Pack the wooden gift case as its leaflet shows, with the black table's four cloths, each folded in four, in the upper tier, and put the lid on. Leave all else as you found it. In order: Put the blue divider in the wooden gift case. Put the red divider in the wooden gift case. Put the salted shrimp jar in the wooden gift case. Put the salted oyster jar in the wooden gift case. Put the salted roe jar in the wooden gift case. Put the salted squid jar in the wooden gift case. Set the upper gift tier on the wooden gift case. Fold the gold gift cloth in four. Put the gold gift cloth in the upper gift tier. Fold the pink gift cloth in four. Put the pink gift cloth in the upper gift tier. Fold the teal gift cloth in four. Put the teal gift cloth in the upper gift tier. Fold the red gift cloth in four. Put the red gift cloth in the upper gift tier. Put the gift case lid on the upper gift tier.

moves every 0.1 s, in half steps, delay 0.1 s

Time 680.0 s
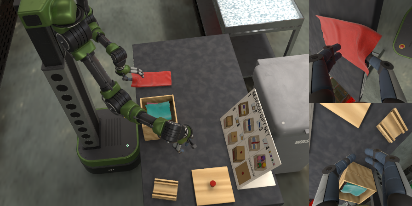C555 R511843423500600500424500435021t500480646i512518646m488518647e435808466 L441888568556583506418556492046t500509646i512446647m488446647e368819630

L506500502498500510500
hold
hold
hold
Li500508500m500508500
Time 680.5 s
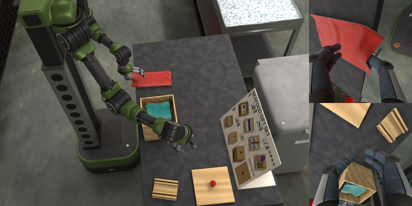C555 R511843423500600500424500435021t500480646i512518646m488518647e434808466 L442888568550586505414550491046t500509646i512446647m488446647e368820627

Li500510501m500510501
Li500507501m500507501
Li500506501m500506501
Li500506501m500506501
Li500506501m500506501
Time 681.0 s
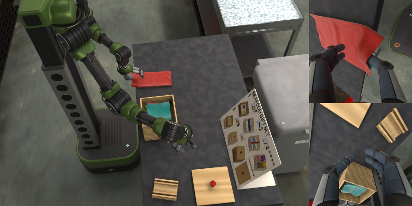C555 R511843423500600500424500435021t500480646i512518646m488518647e434808466 L442888568550586505414550491036t500509646i512456648m488455648e368820627

Li500506501m500506501
Li500506501m500506501
Li500507501m500507501
Li500507500m500507500
Li500507500m500507500
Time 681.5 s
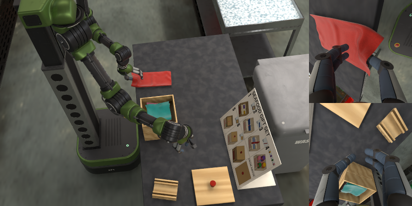C555 R511843423500600500424500435021t500480646i512518646m488518647e434808466 L442888568550586505414550491027t500509646i512465649m488465649e368820627

Li500507500m500507500
Li500507500m500507500
Lt500495500i500510498m500510498
Li500512498m500512498
Lt500495500i500511498m500511498
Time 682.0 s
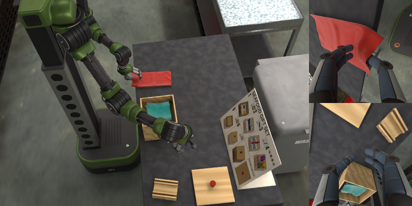C555 R511843423500600500424500435021t500480646i512518646m488518647e434808466 L442888568550586505414550491013t500507646i512477648m488477648e368820627

Lt500495500i500508499m500508499
Li500507499m500507499
Li500506500m500506500
Li500506500m500506500
Li500506499m500506499
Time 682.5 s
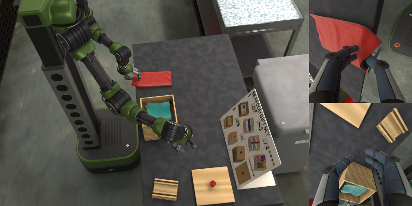C555 R511843423500600500424500435021t500480646i512518646m488518647e434808466 L442888568550586505414550491000t500503646i512487647m488487647e368820627

Li500507499m500507499
Li500508499m500507499
Lm500507499
Li500509499m500508499
Li500504498m500508499
Lt500493497i500506497m500505498
Lt500489495i500510496m500508496
Lt500485492i500513494m500511494
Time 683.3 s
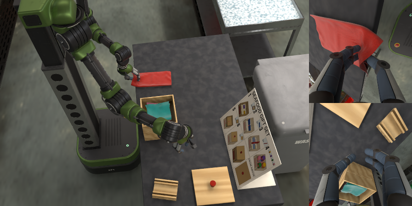C555 R511843423500600500424500435021t500480646i512518646m488518647e434808466 L442888568550586505414550491000t500506648i512492649m488493649e368820627

Lt500485492m500512494
Li500513494
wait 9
L500496500499496502500
L502492501499490504500
L504486500495482507500
L506480500493476508500
L509474499490470509500
L510472497490466509500
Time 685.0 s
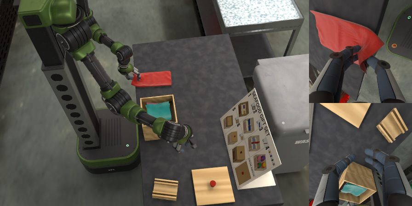C555 R511843423500600500424500435021t500480646i512518646m488518647e434808466 L443886568546588507413547483000t500505647i512492648m488493648e369820625

L511470498490464509500
L511470498490464511500
L511470498488464508500
L511470498486466508500
L511472500486466508500
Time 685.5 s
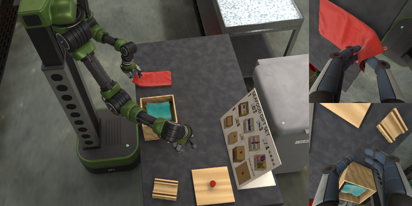C555 R511843423500600500424500435021t500480646i512518646m488518647e434808466 L446880567537592512418538458000t500505647i512493648m488494648e371821621

L511470500486466508500
L516466497487464506500
L521460495487464506500
L529452491487466506500
L534444489488466508500
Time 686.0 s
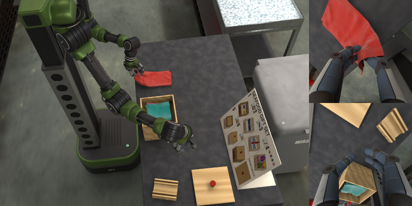C555 R511843423500600500424500435021t500480646i512518646m488518647e434808466 L449873566529595511430529434000t500505647i512493648m488494648e372821618

L538440489488466508500
L540440489489466507500
L540440489487466506500
L539438487487466506500
L539438487485466505500
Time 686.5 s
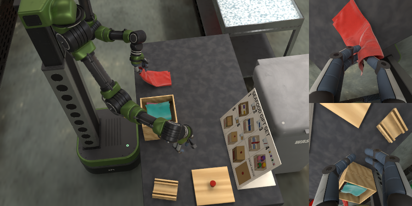C555 R511843423500600500424500435021t500480646i512518646m488518647e434808466 L457861563521597509448519417000t500505647i512493648m488494648e380823613

L539438487488466504500
L539438482489466502500
L541436477489468502500
L539434470491470501500
L539432463491472501500
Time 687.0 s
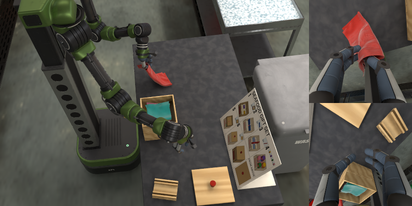C555 R511843423500600500424500435021t500480646i512518646m488518647e434808467 L465848559516599505470509405000t500505647i512493648m488494648e389823608

L538430461491472501500
L538430461491472501500
L538430461494472500500
L534432459494474500500
L529432455494478500500
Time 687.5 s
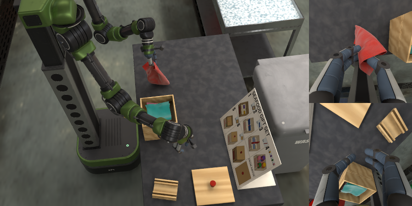C555 R511843423500600500424500435021t500480646i512518646m488518647e434808467 L473835551514599502488503401000t500505647i512493648m488494648e401821602

L521434450495484502500
L510436444497492503500
L501438439498496506500
L496440435498500506500
L496440435498502506500
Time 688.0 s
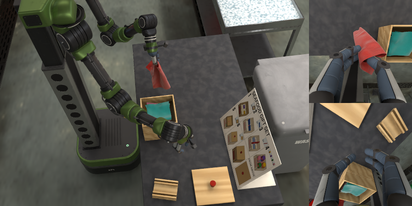C555 R511843423500600500424500435021t500480646i512518646m488518647e434808467 L478820539512599501501500400000t500505647i512493648m488494648e413817593

L496442435500502506500
L495444432499502508500
L495452432500504511500
L496462435500506513500
L496476447498506512500
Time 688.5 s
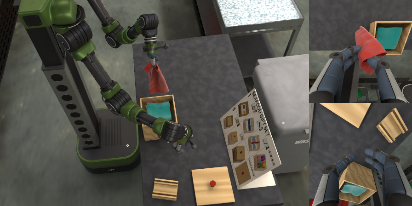C555 R511843423500600500424500435021t500480646i512518646m488518647e434808467 L477808524506600500500500400000t500505647i512493648m488494648e423810581

L496484464498504510500
L496492482
R497496503 L496494494499502502500
hold
L497498501
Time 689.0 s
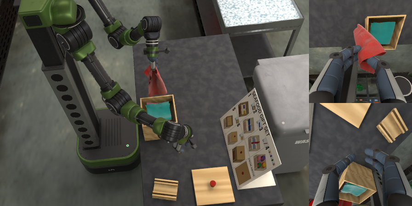C555 R511843423500600500424500435021t500480646i512518646m488518647e434808467 L477805516499600500497500400000t500505647i512493648m488494648e427806575

hold
hold
hold
hold
hold
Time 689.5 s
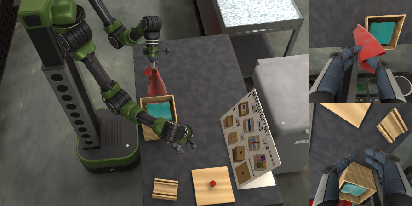C555 R511843423500600500424500435021t500480646i512518646m488518647e434808467 L477805516499600500497500400000t500505647i512493648m488494648e427806575

hold
hold
hold
hold
hold
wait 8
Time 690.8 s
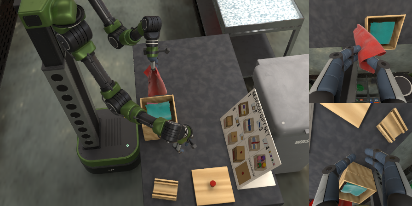C555 R511843423500600500424500435021t500480646i512518646m488518647e434808467 L477805516500600500497500400000t500505647i512493648m488494648e427806575

hold
hold
hold
hold
hold
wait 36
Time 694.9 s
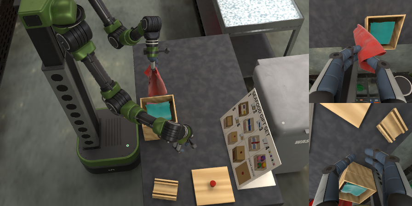C555 R511843423500600500424500435021t500480646i512518646m488518647e434808467 L477805516500600500497500400000t500505647i512493648m488494648e427806575

hold
hold
hold
hold
hold
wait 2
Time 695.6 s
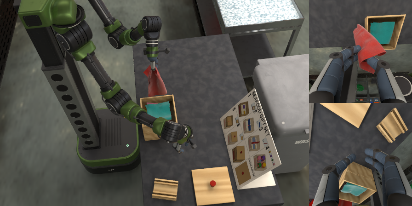C555 R511843423500600500424500435021t500480646i512518646m488518647e434808467 L477805516500600500497500400000t500505647i512493648m488494648e427806575

hold
hold
hold
hold
hold
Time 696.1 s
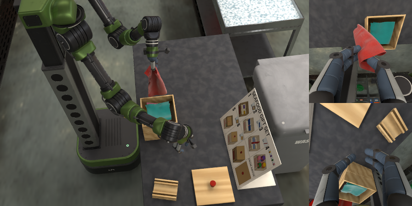C555 R511843423500600500424500435021t500480646i512518646m488518647e434808467 L477805516500600500497500400000t500505647i512493648m488494648e427806575

hold
hold
hold
hold
hold
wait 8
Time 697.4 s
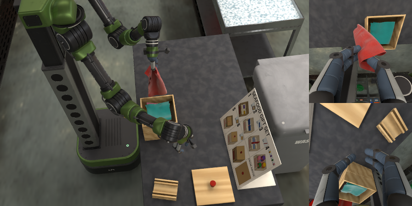C555 R511843423500600500424500435021t500480646i512518646m488518647e434808467 L477805516500600500497500400000t500505647i512493648m488494648e427806575

hold
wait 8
R498498495500502500500 L497490501501498498500
R497498486500504500500 L496480499500496496500
R497498469500508500500 L497462497500494489500
R496498454500510500500 L496448492500492487500
